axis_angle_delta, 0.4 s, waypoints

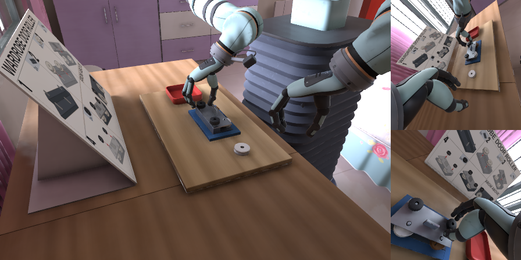R 479 58 60, 0 2 -100, 89 -45 -1, 30, tips 13 18 105, 20 60 105, 6 60 105. L 471 334 130, 0 0 -100, -54 84 0, 33, tips 12 -17 105, 20 -62 105, 5 -62 105. Base. Camera 838 569 392, -46 -69 -55, -83 56 0

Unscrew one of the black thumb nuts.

right position: -0.1 -0.1 -0.2; rotation: -0.05 0.01 -1.00 20.1; gripper: 3.1; index: 0.1 0.0 0.0; middle: 0.0 0.0 0.0
left position: 0.0 0.0 0.0; gripper: 3.3; thumb: 0.0 0.0 0.0; index: 0.0 0.0 0.0; middle: 0.0 0.0 0.0
base: 0.0 0.0 0.0
